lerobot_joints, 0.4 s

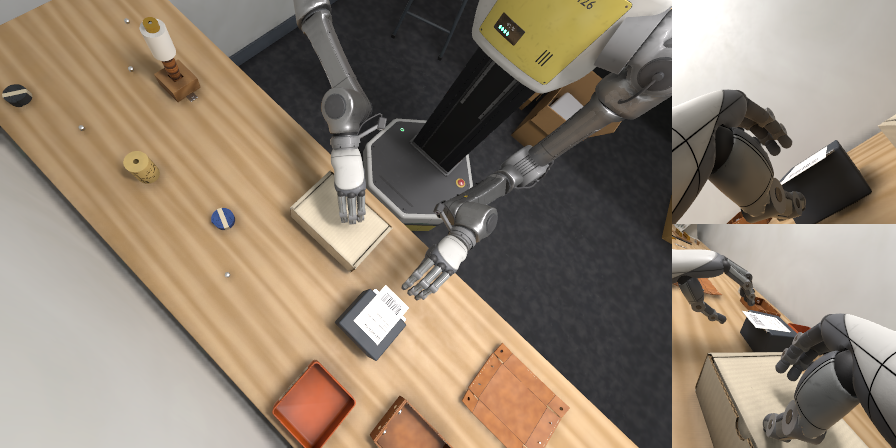R joints 56 50 -77 110 23 -25 61, 638 -15 100, 14 39 -91, 67 64 37, 47, tips 13 19 134, 25 83 136, 6 83 135, -11 84 132. L joints 4 2 -12 102 -44 -19 45, 674 204 93, 82 0 -57, -57 0 -82, 51, tips 13 -17 134, 25 -84 135, 7 -85 135, -11 -85 131. Torso joints 694. Base. Camera 923 58 825, -29 -10 -95, -69 71 14
{"right_j1.pos": 55.6, "right_j2.pos": 49.8, "right_j3.pos": -76.7, "right_j4.pos": 109.7, "right_j5.pos": 23.2, "right_j6.pos": -24.7, "right_j7.pos": 61.3, "right_grip.pos": 45, "right_thumb_x.pos": 13.4, "right_thumb_y.pos": 19.4, "right_thumb_z.pos": 134.4, "right_index_x.pos": 24.6, "right_index_y.pos": 82.8, "right_index_z.pos": 135.6, "right_middle_x.pos": 6.2, "right_middle_y.pos": 82.8, "right_middle_z.pos": 135.3, "right_ring_x.pos": -11.2, "right_ring_y.pos": 83.9, "right_ring_z.pos": 131.5, "left_j1.pos": 3.5, "left_j2.pos": 2.4, "left_j3.pos": -11.7, "left_j4.pos": 102.3, "left_j5.pos": -43.9, "left_j6.pos": -18.5, "left_j7.pos": 45.0, "left_grip.pos": 49, "left_thumb_x.pos": 13.1, "left_thumb_y.pos": -17.1, "left_thumb_z.pos": 134.1, "left_index_x.pos": 24.6, "left_index_y.pos": -84.2, "left_index_z.pos": 135.5, "left_middle_x.pos": 6.5, "left_middle_y.pos": -84.8, "left_middle_z.pos": 135.2, "left_ring_x.pos": -11.3, "left_ring_y.pos": -85.3, "left_ring_z.pos": 131.4, "t1.pos": 693.9, "forward.pos": 0.0, "left.pos": 0.0, "turn_left.pos": 0.0}

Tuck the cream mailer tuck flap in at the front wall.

{"right_j1.pos": 54.5, "right_j2.pos": 49.0, "right_j3.pos": -76.5, "right_j4.pos": 108.5, "right_j5.pos": 22.5, "right_j6.pos": -24.0, "right_j7.pos": 60.8, "right_grip.pos": 47, "right_thumb_x.pos": 13.1, "right_thumb_y.pos": 17.5, "right_thumb_z.pos": 134.1, "right_index_x.pos": 24.6, "right_index_y.pos": 82.9, "right_index_z.pos": 135.6, "right_middle_x.pos": 6.2, "right_middle_y.pos": 82.5, "right_middle_z.pos": 135.2, "right_ring_x.pos": -11.2, "right_ring_y.pos": 83.6, "right_ring_z.pos": 131.5, "left_j1.pos": 3.6, "left_j2.pos": 2.4, "left_j3.pos": -11.6, "left_j4.pos": 102.1, "left_j5.pos": -43.9, "left_j6.pos": -18.5, "left_j7.pos": 45.0, "left_grip.pos": 49, "left_thumb_x.pos": 12.9, "left_thumb_y.pos": -17.4, "left_thumb_z.pos": 134.1, "left_index_x.pos": 24.7, "left_index_y.pos": -84.4, "left_index_z.pos": 135.4, "left_middle_x.pos": 5.9, "left_middle_y.pos": -85.0, "left_middle_z.pos": 135.1, "left_ring_x.pos": -11.2, "left_ring_y.pos": -85.6, "left_ring_z.pos": 131.4, "t1.pos": 693.7, "forward.pos": 0.0, "left.pos": 0.0, "turn_left.pos": 0.0}
